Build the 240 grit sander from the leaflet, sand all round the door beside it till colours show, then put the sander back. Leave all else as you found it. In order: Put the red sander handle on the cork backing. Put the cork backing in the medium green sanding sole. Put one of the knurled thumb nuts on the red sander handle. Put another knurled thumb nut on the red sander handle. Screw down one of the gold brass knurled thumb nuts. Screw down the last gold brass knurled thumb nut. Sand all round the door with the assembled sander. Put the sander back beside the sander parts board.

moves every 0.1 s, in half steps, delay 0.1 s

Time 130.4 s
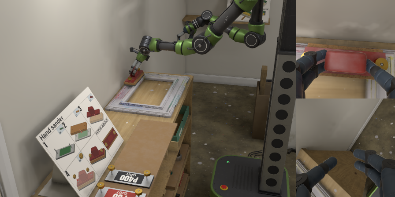C527 R546686832456586526587532538028t500476645i512522646m488522647e649662768 L467705755454588514530500596058t500538645i512462646m488464646e564643690

L458498355
L458500353
L458500353
L458500353
L458500353
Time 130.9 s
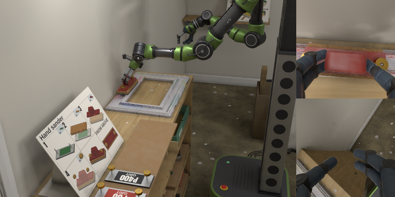C527 R546686832456586526587532538028t500476645i512522646m488522647e649662768 L458705726454588514530500596058t500538645i512462646m488464646e561645678

L458500353
L458500355
L458500355503498499500
L473500359505498498500
L503500367507498499500
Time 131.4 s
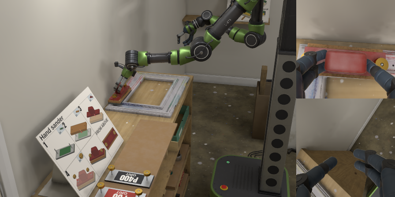C527 R546686832456586526587532538028t500476645i512522646m488522647e649662768 L450705700454588514530500596058t500538645i512462646m488464646e556642669

L540500391
L578500420
L607500444
L628498457
L638498459
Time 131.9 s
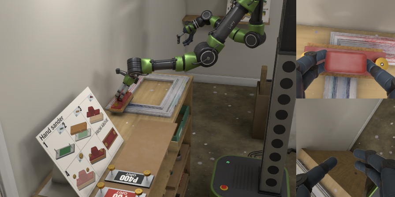C527 R546686831457586526587532538028t500476645i512522646m488522647e649662768 L460705678454587517529497596058t500538645i512462646m488464646e569650661

L644498460
L647500458
L649500459
L649500459
L649500459
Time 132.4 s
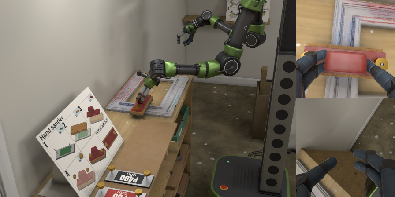C527 R546686832457586526587532538028t500476645i512522646m488522647e649662768 L488705669454587516529497596058t500538645i512462646m488464646e596660662

L641500482
L628500524498500499500
L604500562496502500500
L575500585494502500500
L548500578
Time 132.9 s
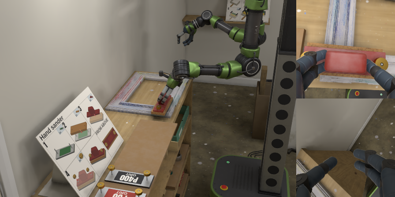C527 R546686831457586526587532538028t500476645i512522646m488522647e649662768 L511705669453587516529498596058t500538645i512462646m488464646e616662666

L524500553498500499500
hold
L505500509
hold
hold
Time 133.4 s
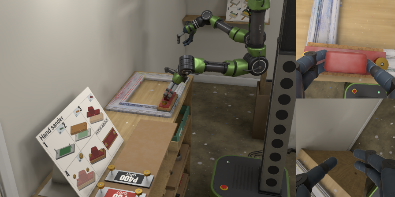C527 R546686832457586526587532538028t500476645i512522646m488522647e649662768 L517705679454588514529500596058t500538645i512462646m488464646e623661667

L504500506
L511500531
L521498560
L530498595
L540498620
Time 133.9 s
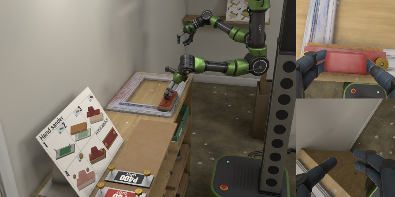C527 R546686832457586526587532538028t500476645i512522646m488522647e649662768 L518705683454588514529500596058t500538645i512462646m488464646e625661667

L544498635
L546498640
L546498642
L546498642
L547498643
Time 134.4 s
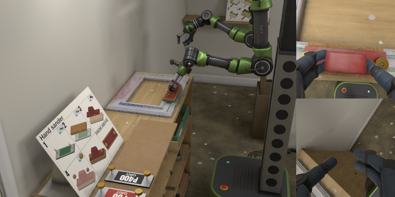C527 R546686832457586526587532538028t500476645i512522646m488522647e649662768 L527705712454588513529501596058t500538645i512462646m488464646e629660660

L547498643
L547498643
L547500643
L547500643500502500500
L545498644497502501500
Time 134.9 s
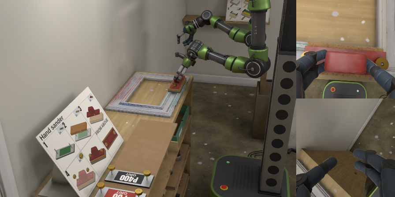C527 R546686832457586526587532538028t500476645i512522646m488522647e649662768 L535705740453588513529501596058t500538645i512462646m488464646e620661660

L527498641
L501498634495500502500
L455500609
L412500583
L379500558
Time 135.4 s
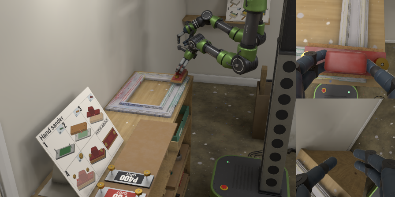C527 R546686832457586526587532538028t500476645i512522646m488522647e649662768 L537705765453587511529504596058t500538645i512462646m488464646e609661672

L362498547
L356498540
L356498540
L359498539
L361498538
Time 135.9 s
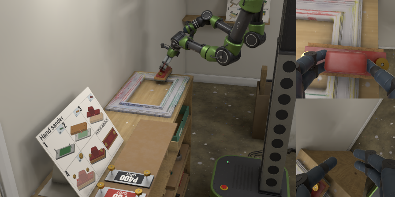C527 R546686832457586526587532538028t500476645i512522646m488522647e649662768 L511705776453588511529504596058t500538645i512462646m488464646e591656690

L370498538
L377498532
L385498511502500501500
L394498485
L411498438504500500500
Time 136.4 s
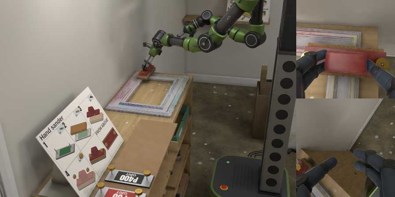C527 R546686832457586526587532538028t500476645i512522646m488522647e649662768 L482705783453588511529504596058t500538645i512462646m488464646e567639705

L430498398507500499500
L446498368
L455498356
L458498355
L458498355
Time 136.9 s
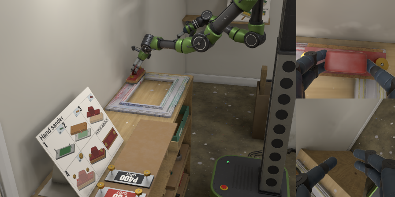C527 R546686832456586526587532538028t500476645i512522646m488522647e649662768 L470705765454588514529500596058t500538645i512462646m488464646e564641696

L458498355
L458498355
L460498356
L460498356
L460498356
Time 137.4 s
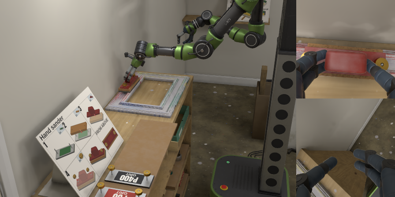C527 R546686832456586526587532538028t500476645i512522646m488522647e649662768 L461705736454588514529500596058t500538645i512462646m488464646e563645683

L458498355
L458498355
L458498355
L460498356503500499500
L465498358505500498500
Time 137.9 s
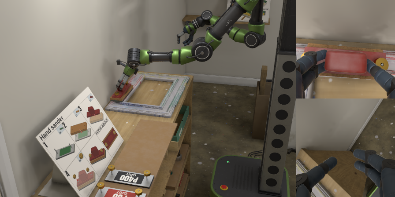C527 R546686832456586526587532538028t500476645i512522646m488522647e649662768 L451705704454587514529500596058t500538645i512462646m488464646e557642670

L492498367
L526498383505500498500
L566500413
L595498437
L618498453
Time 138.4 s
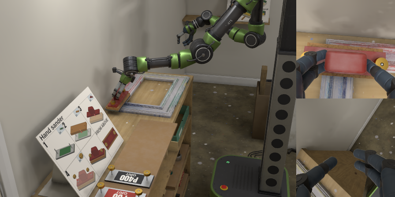C527 R546686831457586526587532538028t500476645i512522646m488522647e649662768 L454705681455587517529497596058t500538645i512462646m488464646e562646661

L633498459
L640498460
L643500457
L645500458
L645500458
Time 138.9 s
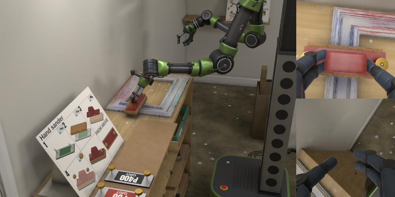C527 R546686832457586526587532538028t500476645i512522646m488522647e649662768 L480705672454587517529497596058t500538645i512462646m488464646e588658661

L647500458
L644500466
L631500502498500499500
L614500544496500500500
L586500576
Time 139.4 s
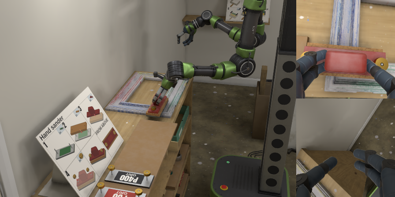C527 R546686832456586526587532538028t500476645i512522646m488522647e649662768 L508705667454587516529497596058t500538645i512462646m488464646e613662666

L558502584496500500500
L532500565497500501500t500472494i500526493
L515500537
hold
hold
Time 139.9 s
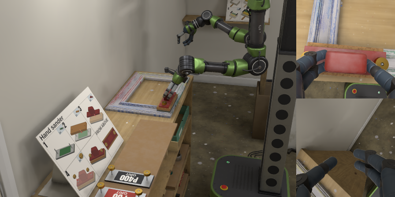C527 R546686832457586526587532538028t500476645i512522646m488522647e649662768 L517705679454587514529500596058t500538645i512462646m488464646e623661667

hold
hold
L507500516
L515500543
L526500578
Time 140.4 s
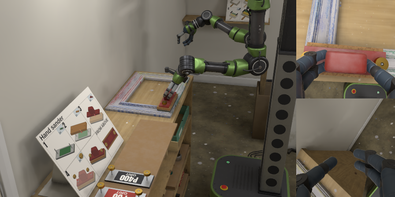C527 R546686832457586526587532538028t500476645i512522646m488522647e649662768 L517705680454587514529500596058t500538645i512462646m488464646e623661667

L535500609
L542498630
L546498640
L547498644
L547498644
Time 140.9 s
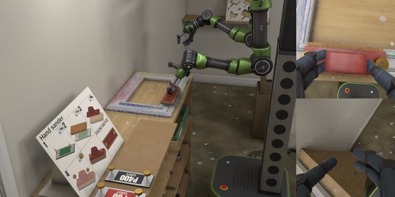C527 R546686832457586526587532538028t500476645i512522646m488522647e649662768 L524705703454588513529500596058t500538645i512462646m488464646e630660662

L547498643
L547498643
L547500643
L547500643
L547500643
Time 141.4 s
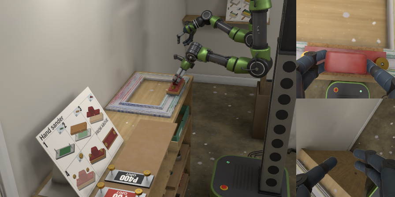C527 R546686832457586526587532538028t500476645i512522646m488522647e649662768 L532705729454588513528500596058t500538645i512462646m488464646e626661658

L547498643497502501500
L537498643
L518498641495502502500
L480498624495500502500
L433500596
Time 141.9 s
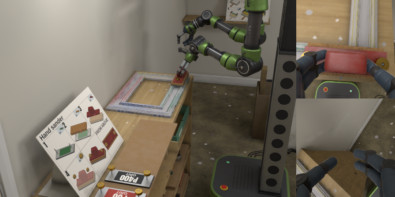C527 R546686832457586526587532538028t500476645i512522646m488522647e649662768 L539705760453587512529503596058t500538645i512462646m488464646e611662670

L392498568
L367498551
L359498544
L358498541
L359498539
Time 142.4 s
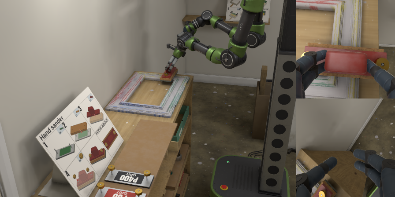C527 R546686832457586526587532538028t500476645i512522646m488522647e649662768 L517705774453588511529504596058t500538645i512463646m488464646e594657688

L360498540
L366498538
L373498536
L381498522
L386498499502500501500
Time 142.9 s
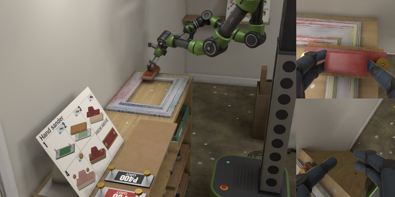C527 R546686832457586526587532538028t500476645i512522646m488522647e649662768 L489705782453588511529504596058t500538645i512463646m488464646e572643703

L402498460503500499500
L422498416505500498500
L439498380507500499500
L451500361
L456498354
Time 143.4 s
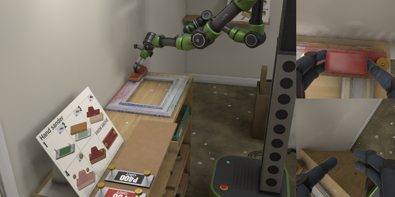C527 R546686832457586526587532538028t500476645i512522646m488522647e649662768 L473705774454588513529501596058t500539645i512463646m488465646e563639701

L460498356
L460500356
L460500356
L458500355
L458500353
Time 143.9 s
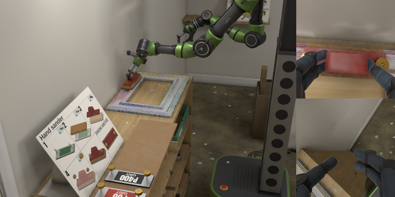C527 R546686832456586526587532538028t500476645i512522646m488522647e649662768 L463705742454587514529500596058t500539645i512463646m488465646e563645684

L458500355
L458500355
L458500355
L458500355
L458498355500500500500
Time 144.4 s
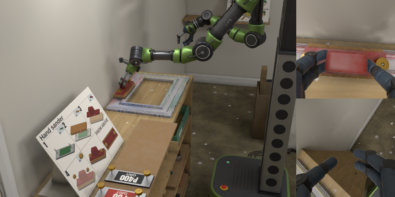C527 R546686832456586526587532538028t500476645i512522646m488522647e649662768 L454705713454587514529500596058t500539645i512463646m488465645e559644673

L458498355503500499500
L477498361504500500500
L508498374505500498500
L546498398i500524494m500521495
L582500426503500499500
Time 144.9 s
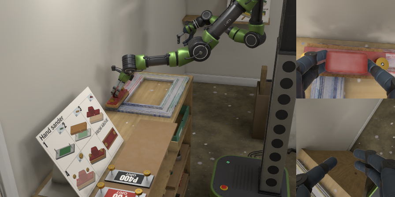C527 R546686832457586526587532538028t500476645i512522646m488522647e649662768 L450705686455587517529497596058t500539645i512463645m488465646e556642662

L608500447
L628498457
L638498459
L644500460
L644500460
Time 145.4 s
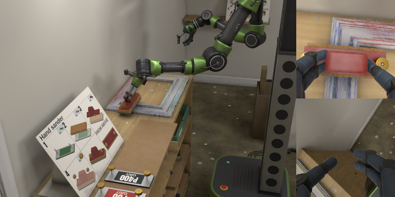C527 R546686832457586526587532538028t500476645i512522646m488522647e649662768 L472705674454587517529496596058t500539645i512463645m488465646e580655660

L647500458
L647500458
L647500458
L639500483498500499500
L626500526496500500500
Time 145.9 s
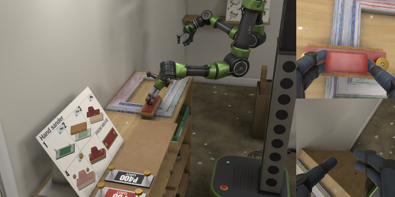C527 R546686832457586526587532538028t500476645i512522646m488522647e649662768 L500705666454587517529497596058t500539645i512463645m488465646e606661663

L600500562
L573500586494500500500
L546500577496500500500
L524500553
hold
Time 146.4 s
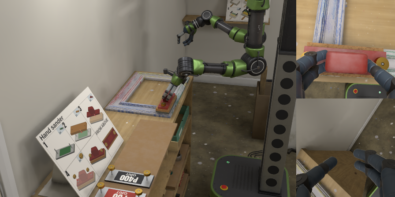C527 R546686832457586526587532538028t500476645i512522646m488522647e649662768 L517705678454588514529500596058t500539645i512463645m488465646e623661667

hold
hold
hold
L499474487501494498500
L493452469500486496500
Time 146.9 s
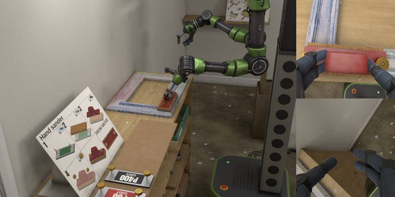C527 R546686832457586526587532538028t500476645i512522646m488522647e649662768 L517705679454588514529500596058t500539645i512463645m488465646e623661667

L479442435501474492500
L470450404500464489500
L465462380501456487500
L461470367501452487500
L460478365501450487500
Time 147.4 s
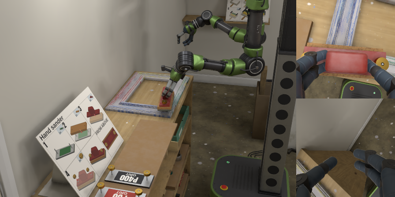C527 R546686832457586526587532538028t500476645i512522646m488522647e649662768 L513697666457590507512498599058t500539645i512463645m488465646e617662667

L460484365500450489500
L460488365499450491500
L460488365499450493500
L460490365496450494500
L460492365496450494500
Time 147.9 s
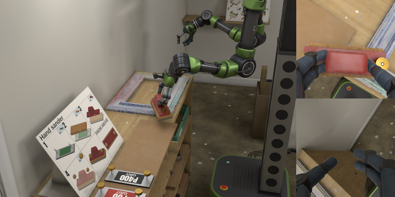C527 R546686832457586526587532538028t500476645i512522646m488522647e649662768 L504695636465593493474498596058t500539645i512463645m488465646e603661660

L460494365495450496500
L460494365494448498500
L460496365494448500500
L460496365493450501500
L460498365492450503500
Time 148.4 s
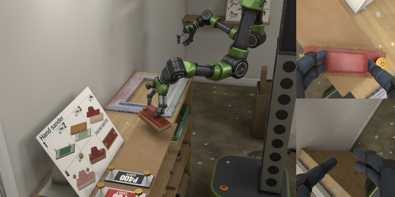C527 R546686831457586526587532538028t500476645i512522646m488522647e649662768 L496695608473594479442501581058t500539645i512463645m488465646e591658650

L459500367491450505500
L459502367491450505500
L461504367491450507500
L461506367488450508500
L461510369488452508500
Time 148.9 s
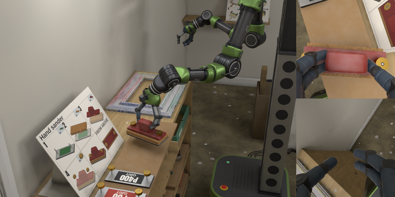C527 R546686831457586526587532538028t500476645i512522646m488522647e649662768 L487696580480592467417503556058t500539645i512463645m488465646e581652640

L463514379487456510500
L468520394487460510500
L476528421490468509500
L484534448493478508500
L494536474494488504500
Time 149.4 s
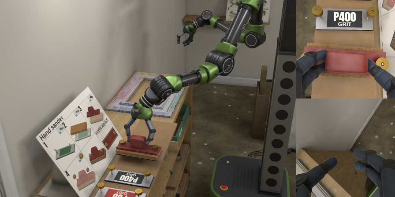C527 R546686831457586526587532538028t500476645i512522646m488522647e649662768 L481700559486589456405501532058t500539645i512463645m488465646e573645632

L499534491
L502522501497498501500
hold
L501500503
hold
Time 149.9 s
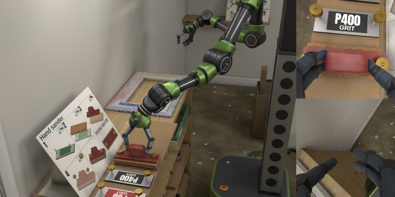C527 R546686831457586526587532538028t500476645i512522646m488522647e649662768 L480707555487588454404500527058t500539645i512463645m488465646e570643630

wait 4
L503494503
hold
hold
L503496503
L504500502
L504504502
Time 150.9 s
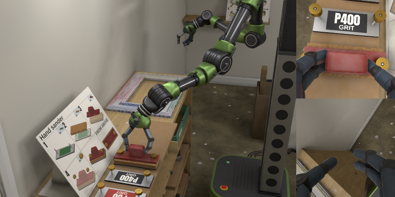C527 R546686831457586526587532538028t500476645i512522646m488522647e649662768 L480707555487588454404500527058t500539645i512463645m488465646e570643630

L504506502
L504506502
L503508503
L504494502
hold
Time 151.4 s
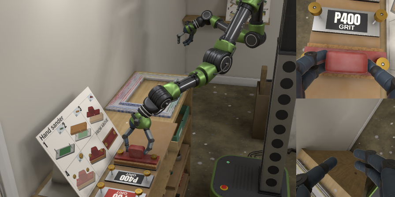C527 R546686832456586526587532538028t500476645i512522646m488522647e649662768 L480708555487587453404500527058t500539645i512463645m488465646e570643630

hold
hold
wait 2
L501498503t500480497i500516498m500514498
Lt500495500i500504500m500503500
Lt500501500i500499500m500499500
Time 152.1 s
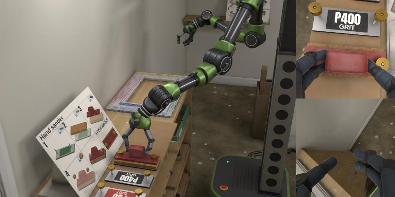C527 R546686831457586526587532538028t500476645i512522646m488522647e649662768 L480708555487588454404500527059t500539645i512463646m488465646e570643630

Lt500503500i500498500m500498500
Lt500503500i500497500m500497500
Lt500505500i500496500m500494500
Lt500507500i500492500m500491500
L504496502t500505500i500494500
hold
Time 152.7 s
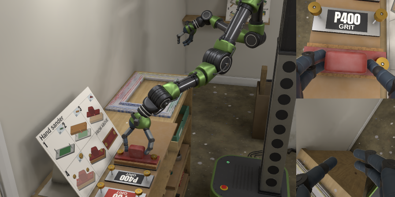C527 R546686831457586526587532538028t500476645i512522646m488522647e649662768 L480708555487588453404500527074t500546645i512456646m488456646e570643630

hold
L504490502
L502464501i500499501m500499501
L504434502501500503500
L510404506502502505500
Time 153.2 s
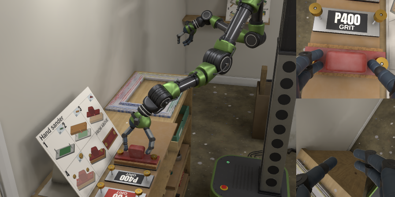C527 R546686831457586526587532538028t500476645i512522646m488522647e649662768 L480706555487588454404500527078t500548645i512453646m488453646e571643631

L524392516505502509500
L543398533506502511500
L563416547508502512500
L575438559509504510500
L577456560509504510500
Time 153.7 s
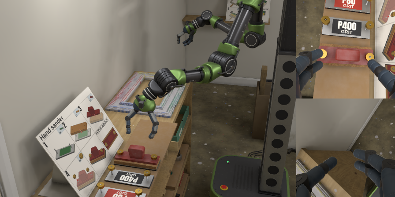C527 R546686831457586526587532538028t500476645i512522646m488522647e649662768 L485688559481588456404494528078t500548645i512453647m488453647e578649635

L569466554507504509500
L554472542506502507500
L532480526
L516488513
hold
